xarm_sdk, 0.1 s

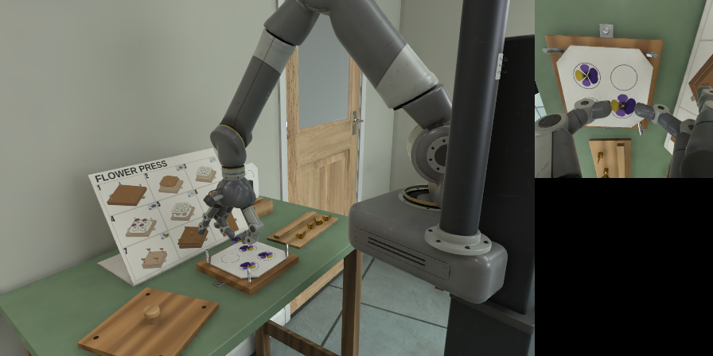R 465 242 869, 0 0 -100, 97 24 0, 33, tips 0 -30 158, 30 116 164, 0 26 160, -30 115 165. Base. Camera -293 671 1279, 79 -55 -27, -58 -81 -3
arm.set_servo_cartesian([464.5, 242.5, 869.0, -179.9, 0.2, 104.0])
arm.set_gripper_position(183)
arm.move_thumb(0.0, -30.3, 157.7)
arm.move_index(30.3, 115.8, 163.9)
arm.move_middle(0.0, 25.8, 159.7)
arm.move_ring(-30.3, 114.9, 165.2)
base.move(0.0, 0.0, 0.0)

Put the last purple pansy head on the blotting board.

arm.set_servo_cartesian([457.9, 271.6, 852.9, -179.9, 0.2, 108.0])
arm.set_gripper_position(169)
arm.move_thumb(0.0, -29.3, 157.3)
arm.move_index(30.3, 115.5, 164.1)
arm.move_middle(0.0, 24.5, 158.8)
arm.move_ring(-30.3, 120.1, 160.2)
base.move(-0.1, 0.0, 0.0)
